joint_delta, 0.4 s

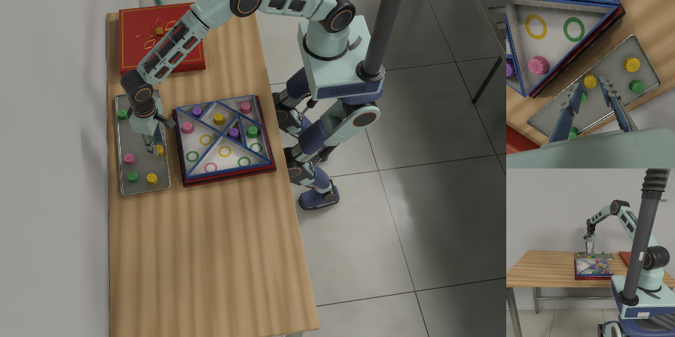R joints -20 52 5 68 -4 60 48, 604 244 55, 0 0 -100, 38 92 0, 41. Torso joints 311. Base. Camera 420 1099 1378, -6 -48 -88, -99 15 -1

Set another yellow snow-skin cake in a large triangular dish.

R499513499505499482500500 B500500500
